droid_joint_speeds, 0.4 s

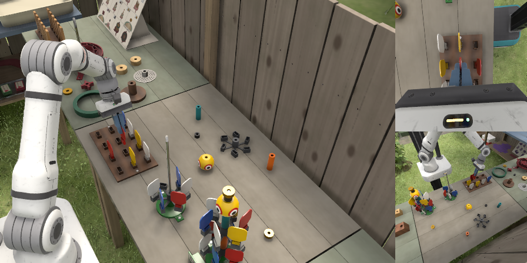R joints -49 34 99 -15 63 146, 428 339 991, 1 -34 -94, -100 -2 -1, 2. Torso joints 541. Base. Camera 98 -665 1939, 40 61 -68, 84 -54 1

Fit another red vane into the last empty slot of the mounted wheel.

[0.08, -0.55, 0.59, -0.22, -0.20, -0.57, 1.00, 0.000, 0.000, 0.000, 0.000]
